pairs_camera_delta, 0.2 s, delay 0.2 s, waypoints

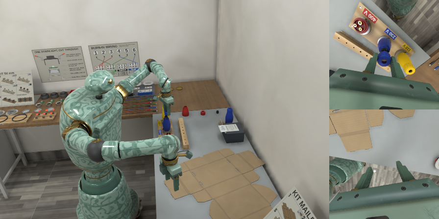R 32 320 1181, 7 87 50, 47 41 -78, 66. L 16 18 1749, 6 87 50, -47 -41 78, 35. Base. Camera 1045, -6 -87 -49

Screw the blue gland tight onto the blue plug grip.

R: position x=+1 y=+1 z=+0 rotation rx=+0.0 ry=-0.5 rz=-0.3 | L: position x=-8 y=+8 z=-1 rotation rx=+0.0 ry=+0.0 rz=+0.0 grip=-35 | base forward=+0 left=+0 turn_left=+0.0
